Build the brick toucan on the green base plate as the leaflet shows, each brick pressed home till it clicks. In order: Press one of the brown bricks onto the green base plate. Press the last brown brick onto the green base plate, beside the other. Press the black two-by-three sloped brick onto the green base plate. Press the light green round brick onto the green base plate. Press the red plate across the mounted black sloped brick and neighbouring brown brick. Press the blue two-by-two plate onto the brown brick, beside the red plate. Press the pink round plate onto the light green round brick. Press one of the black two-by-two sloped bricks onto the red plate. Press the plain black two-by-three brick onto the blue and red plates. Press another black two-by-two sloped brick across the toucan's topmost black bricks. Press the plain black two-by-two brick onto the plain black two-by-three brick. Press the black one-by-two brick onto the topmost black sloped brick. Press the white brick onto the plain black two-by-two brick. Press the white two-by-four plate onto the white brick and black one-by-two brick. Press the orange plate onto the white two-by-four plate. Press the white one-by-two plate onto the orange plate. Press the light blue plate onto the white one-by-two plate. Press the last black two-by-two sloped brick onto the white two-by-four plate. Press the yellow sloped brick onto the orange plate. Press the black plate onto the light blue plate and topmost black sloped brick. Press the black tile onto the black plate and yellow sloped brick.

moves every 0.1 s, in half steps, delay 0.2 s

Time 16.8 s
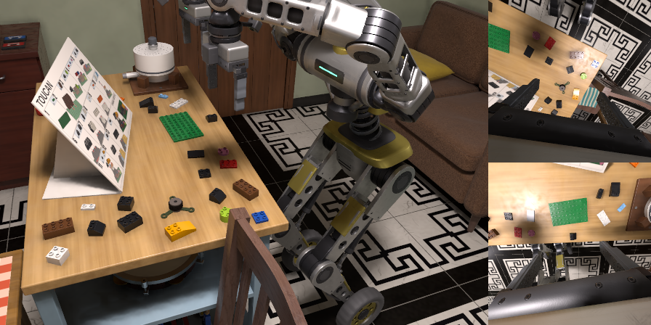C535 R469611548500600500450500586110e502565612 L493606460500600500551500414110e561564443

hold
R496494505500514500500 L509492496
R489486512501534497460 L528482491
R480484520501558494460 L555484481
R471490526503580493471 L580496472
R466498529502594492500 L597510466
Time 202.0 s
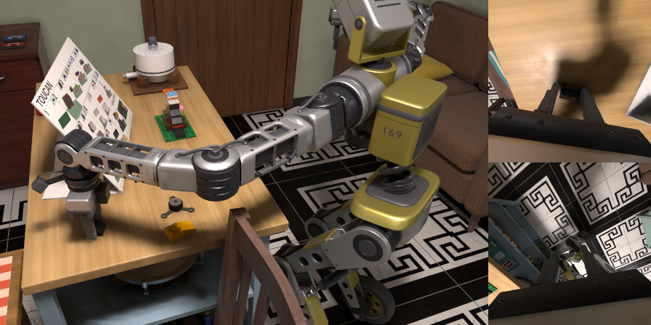C535 R586624591500600500600500502042e647603608 L420671425500600500497500600031e490616406

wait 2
L501474502
L500448504500502500500
L504424517500510500500
L508412535499516498500
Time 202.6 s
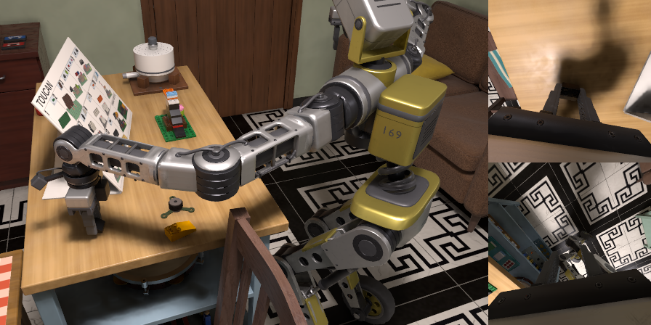C535 R586624591500600500600500502042e647603608 L420668425499600500497500600031e490616406

Re500502500 L517416563499522498500e486484516
L525430586500528500500
L528450601500530500500
L530470609499532498500
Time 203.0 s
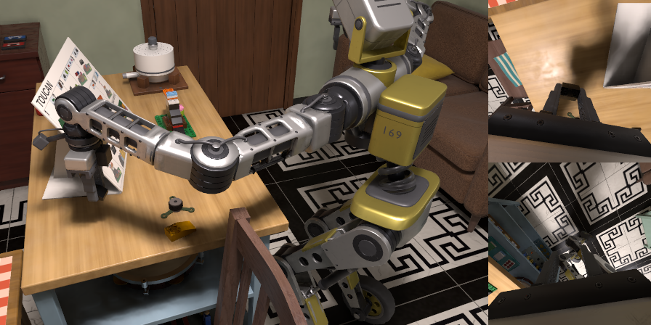C535 R586624591500600500600500502042e647603608 L423650436500600500511500599031e488614409

L531482614500536500500
L531486614502538499500
L531488614502538499500
L529488615500538500500
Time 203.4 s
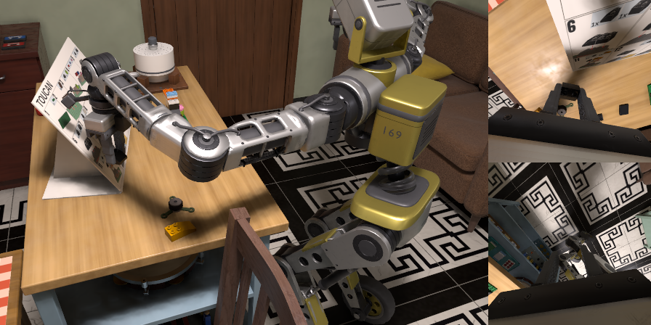C535 R586624591500600500600500502042e647603608 L430643459499600500536501593031e483612415

L529486615500538500500
L531486614500540500500e475480568
L531488614502538499500e479468571
L531486614502536499500e484462575
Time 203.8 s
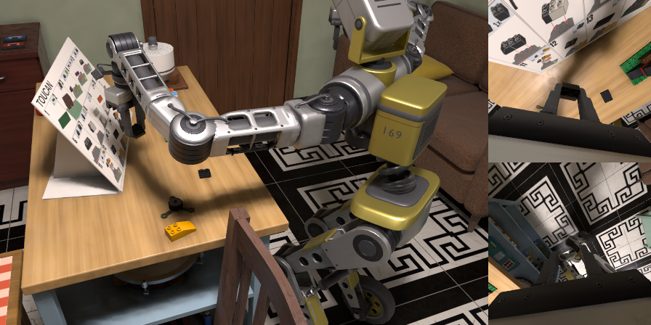C535 R586624591500600500600500502042e647603608 L437640487500600499565501576031e476610432

L531486614500536500500
L531486614500534500500e493470588
L531488614502532499500e499470591
L530492612503530501500
